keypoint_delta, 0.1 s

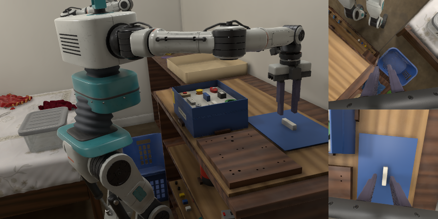R 388 426 1026, -1 100 1, 99 1 16, 40. L -193 295 1638, 0 100 0, -90 0 43, 25. Base. Camera 510, -4 35 94, 99 10 0

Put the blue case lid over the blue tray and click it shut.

R505512497504501493503499499 L500500500 B500500500
